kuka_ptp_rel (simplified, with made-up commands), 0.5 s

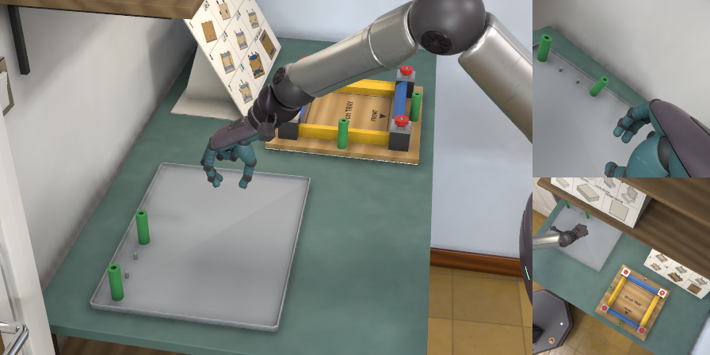R joints -5 49 -33 87 77 29 -71, 667 -135 926, 1 0 -100, 100 -5 1, 33, tips 15 23 124, 24 71 125, 6 71 125, -10 41 66, -22 39 59. Torso joints 698. Base. Camera 401 1027 1755, 14 -81 -57, -99 -17 0

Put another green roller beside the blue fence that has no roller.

PTP_REL {A1 -11.06, A2 9.48, A3 -7.40, A4 -14.75, A5 -9.35, A6 3.04, A7 24.85}
GRIP(32.9)
